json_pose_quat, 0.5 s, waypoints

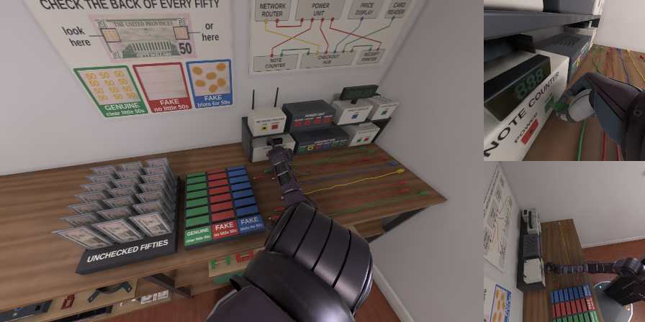R 320 -681 44, 48 -35 -81, -57 -82 2, 5, tips 9 26 104, 14 49 105, 6 38 52, -9 36 47, -18 35 42. Base. Head -52 45. Camera 99 -67 623, 44 -56 -71, -79 -61 0
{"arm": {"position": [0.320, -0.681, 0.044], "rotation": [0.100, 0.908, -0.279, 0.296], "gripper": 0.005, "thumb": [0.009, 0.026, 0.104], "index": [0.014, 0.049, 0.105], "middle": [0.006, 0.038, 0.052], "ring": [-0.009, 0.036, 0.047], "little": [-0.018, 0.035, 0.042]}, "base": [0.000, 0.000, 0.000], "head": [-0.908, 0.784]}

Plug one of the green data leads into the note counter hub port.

{"arm": {"position": [0.325, -0.681, 0.045], "rotation": [0.092, 0.901, -0.302, 0.298], "gripper": 0.000, "thumb": [0.014, 0.046, 0.097], "index": [0.017, 0.030, 0.097], "middle": [0.005, 0.038, 0.053], "little": [-0.019, 0.035, 0.042]}, "base": [0.000, 0.000, 0.001], "head": [-0.906, 0.784]}
